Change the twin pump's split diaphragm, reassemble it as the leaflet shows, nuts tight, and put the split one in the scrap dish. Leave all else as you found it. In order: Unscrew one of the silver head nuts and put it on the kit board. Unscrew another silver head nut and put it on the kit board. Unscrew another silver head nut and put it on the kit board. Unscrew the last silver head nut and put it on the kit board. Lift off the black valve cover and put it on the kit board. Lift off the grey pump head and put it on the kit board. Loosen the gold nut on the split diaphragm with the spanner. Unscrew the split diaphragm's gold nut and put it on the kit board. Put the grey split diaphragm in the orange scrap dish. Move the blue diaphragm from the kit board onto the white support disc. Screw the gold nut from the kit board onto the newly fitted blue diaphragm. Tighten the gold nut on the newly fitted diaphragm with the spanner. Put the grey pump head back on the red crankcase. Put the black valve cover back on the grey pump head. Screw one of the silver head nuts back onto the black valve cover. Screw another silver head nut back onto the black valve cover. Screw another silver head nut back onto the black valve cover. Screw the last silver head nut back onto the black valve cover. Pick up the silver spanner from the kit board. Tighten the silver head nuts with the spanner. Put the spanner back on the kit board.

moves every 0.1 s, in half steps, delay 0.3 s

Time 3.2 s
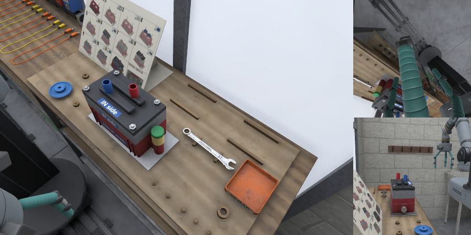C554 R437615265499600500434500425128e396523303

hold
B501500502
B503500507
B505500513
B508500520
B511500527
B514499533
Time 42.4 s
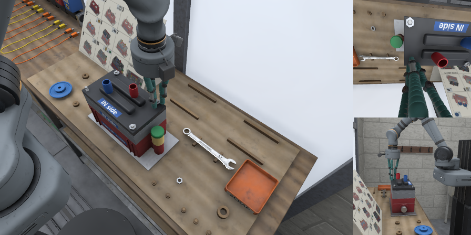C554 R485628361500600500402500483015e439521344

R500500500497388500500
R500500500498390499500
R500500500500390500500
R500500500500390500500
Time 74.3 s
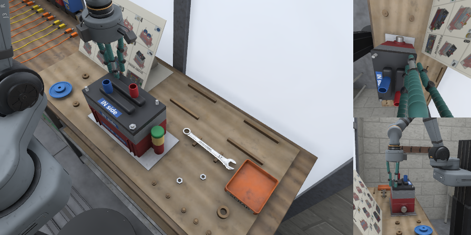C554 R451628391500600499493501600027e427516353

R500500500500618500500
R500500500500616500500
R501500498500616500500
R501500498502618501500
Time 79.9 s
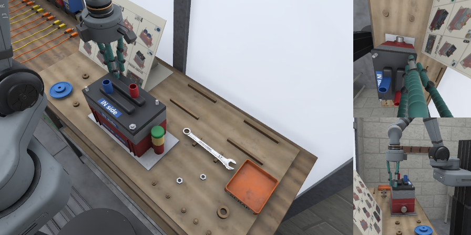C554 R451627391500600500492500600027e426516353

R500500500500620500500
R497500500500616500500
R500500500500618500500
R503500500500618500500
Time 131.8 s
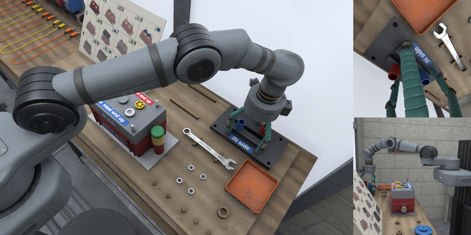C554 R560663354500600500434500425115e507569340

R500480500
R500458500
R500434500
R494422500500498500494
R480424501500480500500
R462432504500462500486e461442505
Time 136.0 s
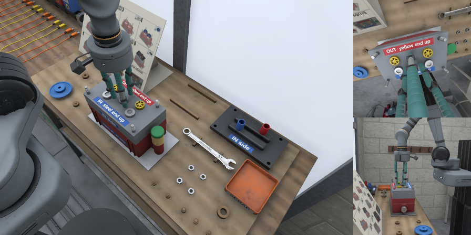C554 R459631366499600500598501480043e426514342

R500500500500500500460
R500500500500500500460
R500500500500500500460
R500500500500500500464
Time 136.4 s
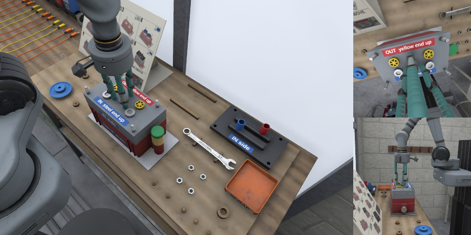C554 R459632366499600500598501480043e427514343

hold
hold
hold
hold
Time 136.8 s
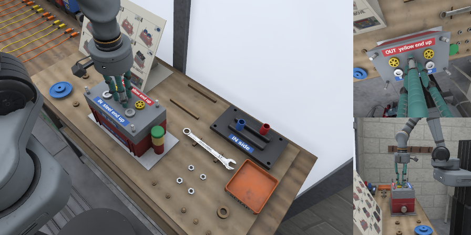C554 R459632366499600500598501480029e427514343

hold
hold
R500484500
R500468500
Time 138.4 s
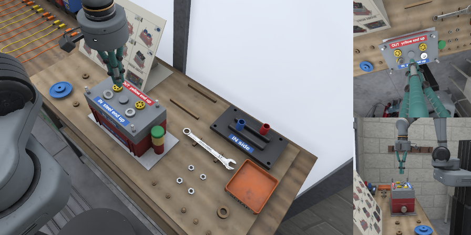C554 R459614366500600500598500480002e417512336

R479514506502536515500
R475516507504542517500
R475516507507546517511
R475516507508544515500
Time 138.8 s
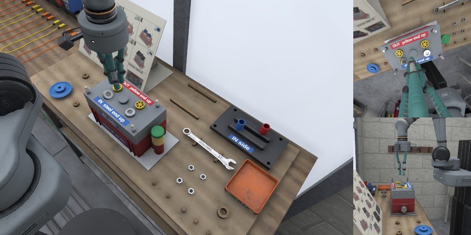C554 R456616367494600502593506464019e418512336

R476516506508540512510
R482518505508532509500
R489522504505522507500
R496526502502510504500
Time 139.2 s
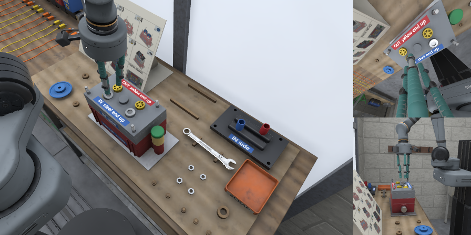C554 R451619368484598510575519436036e421512337

R499524502502504501500
R500516500
hold
hold
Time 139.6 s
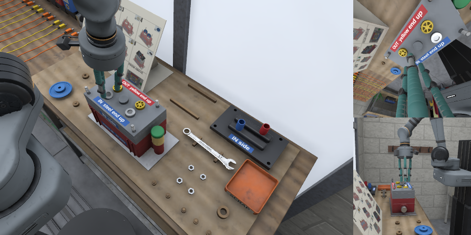C554 R449624369481597515564524427039e423513338

hold
hold
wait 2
R496508502
R495518503
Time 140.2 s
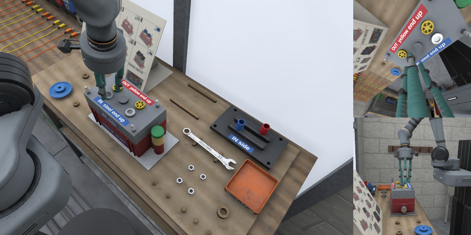C554 R449626369482597516564524427039e424513338

R495520503
R495520503e504508511
R495516503e501510511
R496512502e502506507
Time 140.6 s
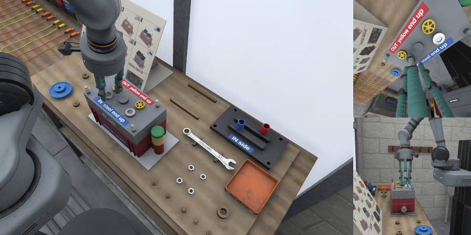C554 R448628369482597516564524427039e425513339

hold
hold
R500504500
R500504500499500502487
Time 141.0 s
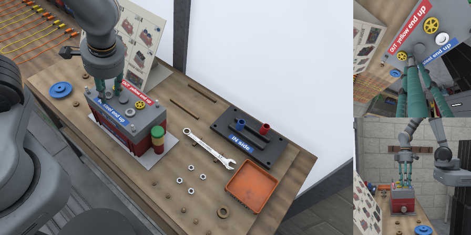C554 R447631370482597516564524427039e426515341

hold
hold
hold
R497504500500500500500
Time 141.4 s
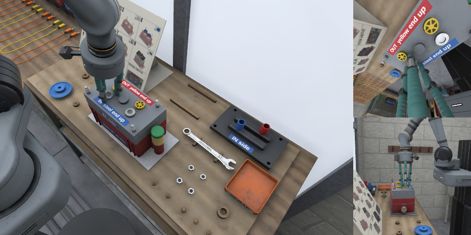C554 R447631370482597516564524427035e426515341

hold
hold
hold
hold
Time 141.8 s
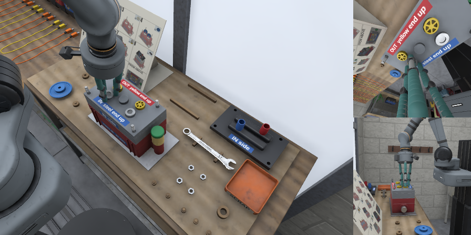C554 R447631370482597516564524427030e426515341

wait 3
R500498500
R501496498
R503492500498500496500
R501492498495500493500
R498494499494500489500
R499496502491500486500
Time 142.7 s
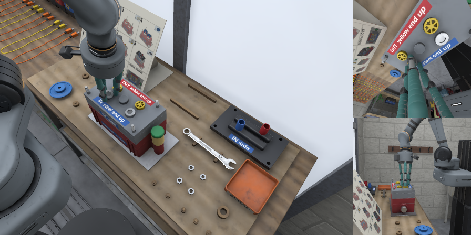C554 R447631370482597516564524427030e425515341

R497496503489502482500
R496496502487502481500
R494498500487500481500
R497498503487500481500
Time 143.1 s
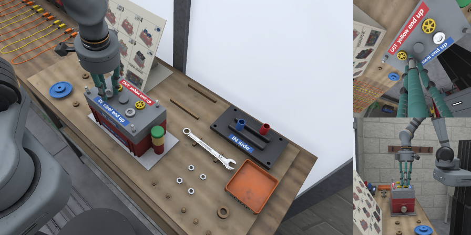C554 R447629370491599510566513426030e420514340

R496500505487500481500
R496500505489500482500
R495500503489500482500
R496500502489502485500
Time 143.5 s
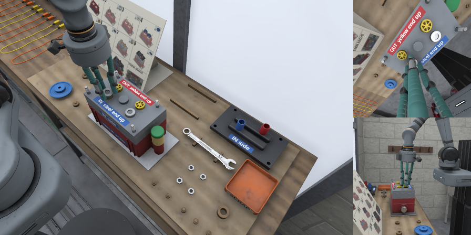C554 R446629370506600500566496425030e412514341

hold
R500500500498500499500
hold
hold
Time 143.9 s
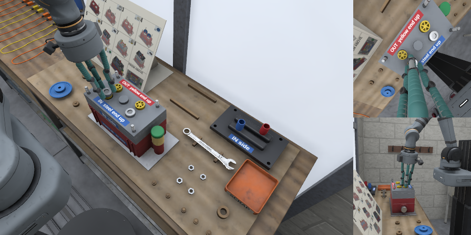C554 R445629371517598492565482426030e407514344

hold
hold
hold
R500502500497500497500
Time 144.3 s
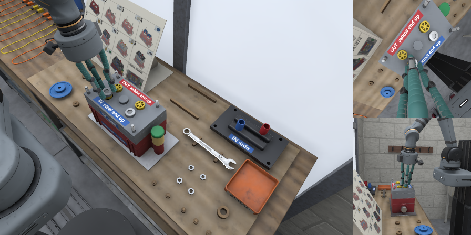C554 R446629371517598492565482426030e407515344

R498502499495500493500
R499502502495500493500
R499504502495500493500
R499506502495500496500
R499506502497500497500
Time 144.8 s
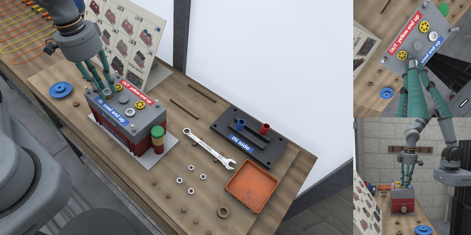C554 R446629371520598490564479426030e406515345

R499504502
hold
hold
R499502502500500500510
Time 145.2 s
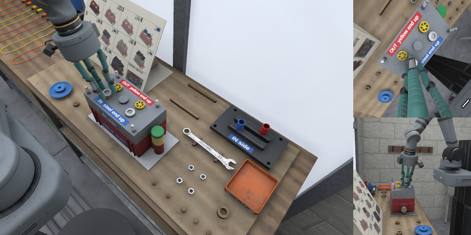C554 R445630371523596487563475427030e406516347

R499502502500500500507
hold
hold
hold
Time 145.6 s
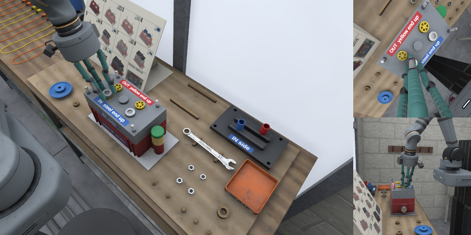C554 R445630371524596487563474427031e406516347

hold
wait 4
R498486499
R500472500
R504464498502496501500
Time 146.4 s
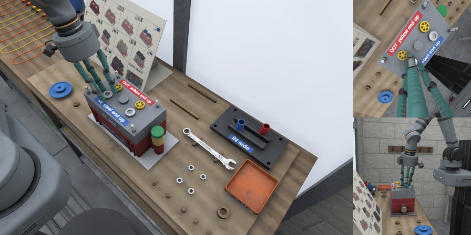C554 R445631371523596487563475427036e406516347

R508466497502490504500
R515478495502480507500
R524492494504472511503
R529500491504466514500
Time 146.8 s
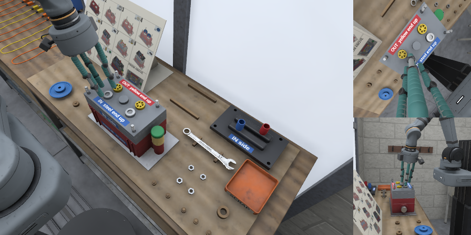C554 R446624371523597488565476428037e404514344

R531502490504462514504
R531502490502462515500
R528500490502462515500
R528500490501464514500
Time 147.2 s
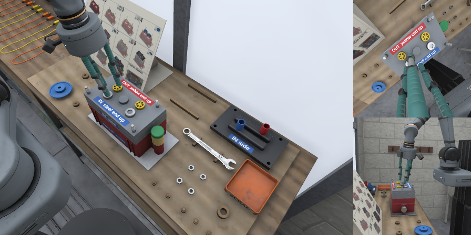C554 R451623369516599495581484444041e407513339

R526500488500466516500
R521502492499472513500
R514502496499480507500
R504500498
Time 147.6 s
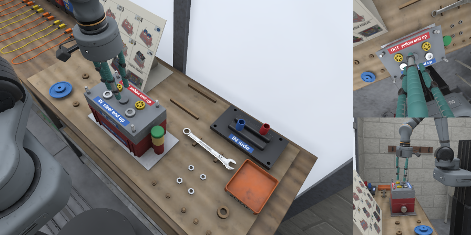C554 R457623367505600500595495469041e415512338

R500498497500498500500
hold
hold
hold
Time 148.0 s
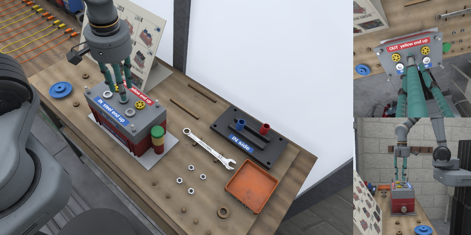C554 R459623366500600500598500480041e421513340

hold
hold
R500514500
R500528500
R497534500
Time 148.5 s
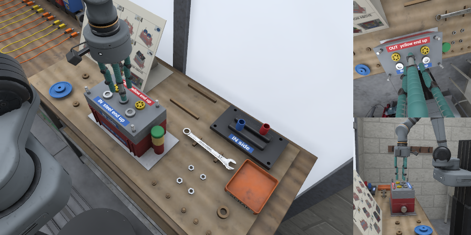C554 R459623366500600500598500480041e421513339

R497534500
R500528500
R500522500
R500512500
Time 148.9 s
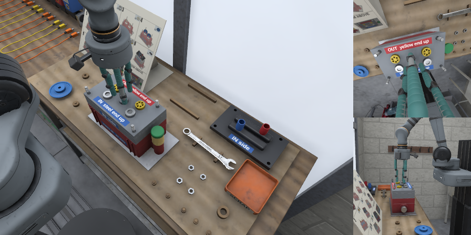C554 R459628366500600500598500480041e423513341

hold
R500502500500500500490
R500502500500500500490
R500502500500500500490
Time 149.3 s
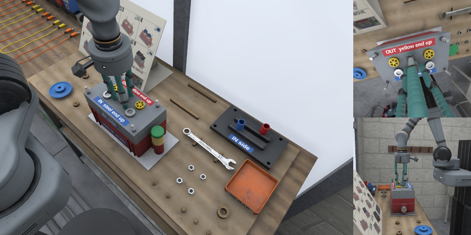C554 R459632366500600500598500480041e426514343

R500502500500500500461
hold
hold
hold
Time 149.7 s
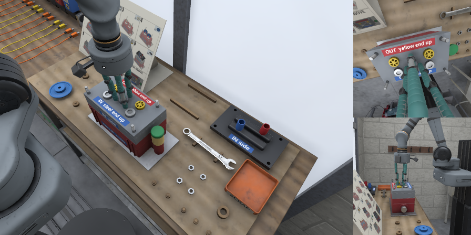C554 R459632366500600500598500480031e426515344

hold
hold
hold
hold
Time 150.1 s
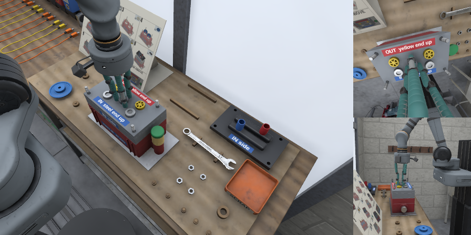C554 R459632366500600500598500480029e426515344

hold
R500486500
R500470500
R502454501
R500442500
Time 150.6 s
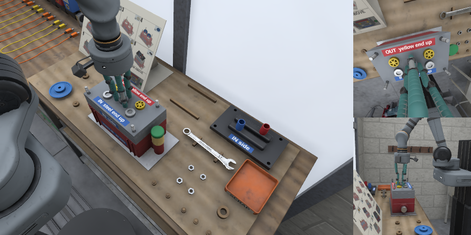C554 R459632366500600500598500480029e426515344

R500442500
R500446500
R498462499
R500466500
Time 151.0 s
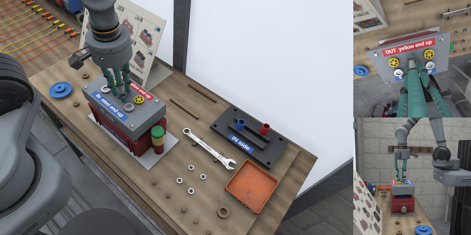C554 R459625366499600499598501480029e422513340

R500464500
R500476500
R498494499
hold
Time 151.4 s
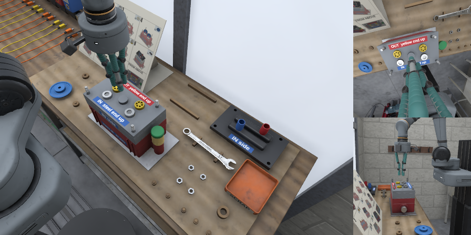C554 R459615366500600500598500480013e417512336

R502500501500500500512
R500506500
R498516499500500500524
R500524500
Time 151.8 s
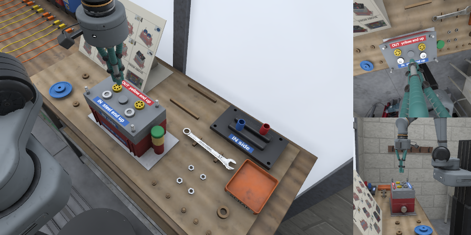C554 R459612366500600500598500480002e416512335

R503524500500500500525
R501524498
R500524500500500500513
R498526499
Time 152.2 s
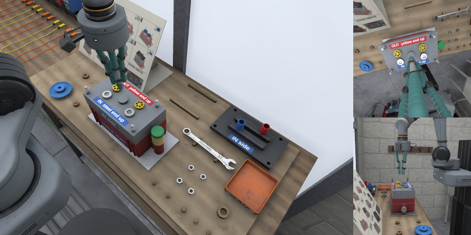C554 R459615366500600500598500480021e417512336

R500526500
R500516500
R500506500
hold
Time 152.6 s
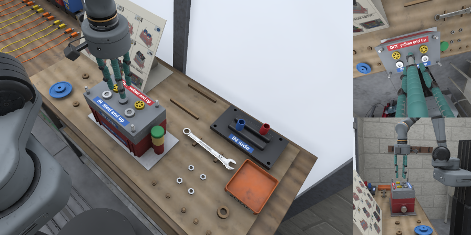C554 R459620366500600500598500480043e420512338

hold
hold
hold
hold
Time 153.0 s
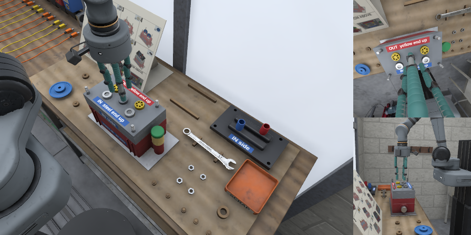C554 R459623366500600500598500480043e421512339

R500514500
R500528500
R500534500
R500534500501500498500
R500528500
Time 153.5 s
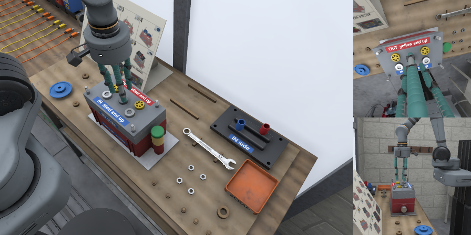C554 R459625366500600500598500480043e422513339

R498522499
R500512500
hold
hold
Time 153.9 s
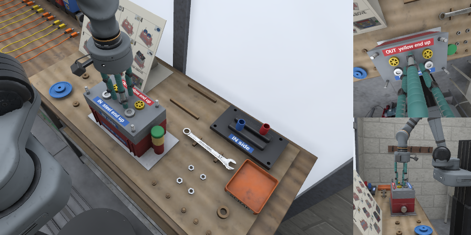C554 R459631366500600500598500480043e426514342

R500502500500500500490
R500502500500500500490
R500502500500500500490
R499502502500500500462
hold
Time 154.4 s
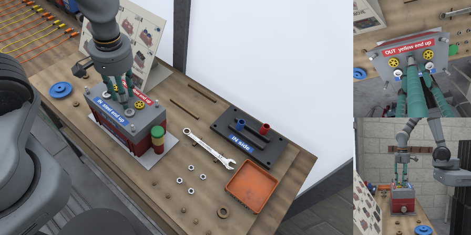C554 R459632366500600500598500480042e426514343

hold
hold
hold
hold
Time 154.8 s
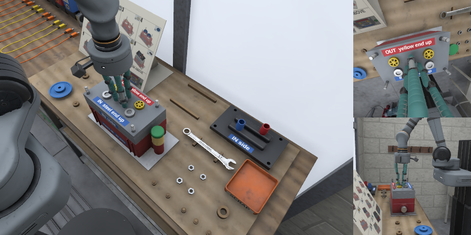C554 R459632366500600500598500480030e426514343

hold
hold
hold
R503496500
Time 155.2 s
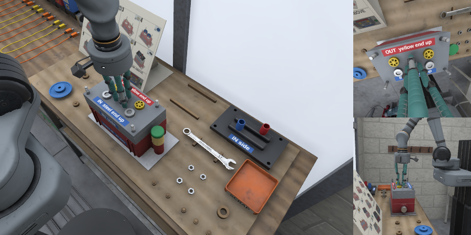C554 R459632366500600500598500480029e426514343

R503492500
R503486500
R500482500
R500484500
hold
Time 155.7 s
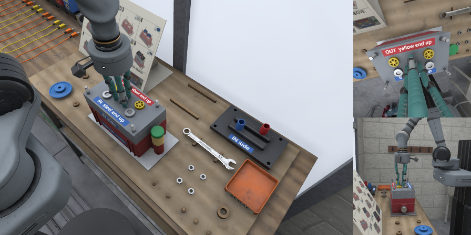C554 R459632366500600500598500480029e426514343

R500484500
hold
hold
hold
